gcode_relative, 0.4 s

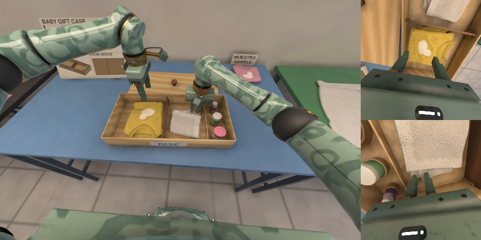R 559 -36 39, -1 9 -100, 0 100 9, 18. L 550 167 148, 0 0 -100, -100 1 0, 60. Base. Head 4 54. Camera 172 5 486, 59 4 -81, 7 -100 0

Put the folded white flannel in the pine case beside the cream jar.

T1 G91 G1 X-1.0 Y1.6 Z20.4 A-3.9 B-0.3 C0.0 S21.9
